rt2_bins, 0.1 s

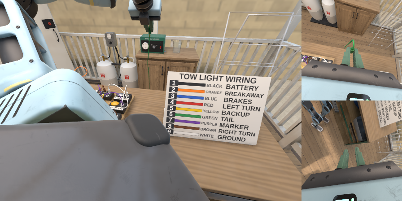R 421 -347 1112, 10 58 -81, 57 63 52, 21. L 407 622 1273, 44 56 -70, 79 -61 1, 11. Base. Head 63 39. Camera 136 77 1358, 35 69 -63, 89 -45 0

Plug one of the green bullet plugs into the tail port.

0 128 128 128 128 128 128 206 128 128 130 128 128 128 255 128 128 128 128 128
